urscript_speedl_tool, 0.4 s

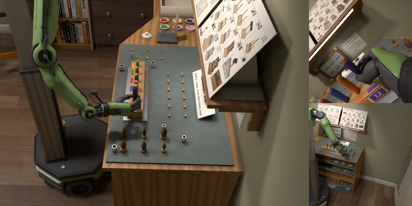R -49 1026 1076, 50 18 84, 86 -1 -51, 17, tips 16 30 124, 24 62 125, 6 62 125, -10 43 56. Base. Camera 1972, 3 70 71, 100 -4 0

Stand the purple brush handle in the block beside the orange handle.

speedl(in_tool([-0.047, -0.003, 0.010, -0.12, 0.00, 0.03]), a=5)
rq_move(247)
set_thumb([0.000, 0.000, 0.000])
set_index([0.000, 0.000, 0.000])
set_middle([0.000, 0.000, 0.000])
set_ring([0.000, 0.000, 0.000])
set_base([0.000, 0.000, 0.000])
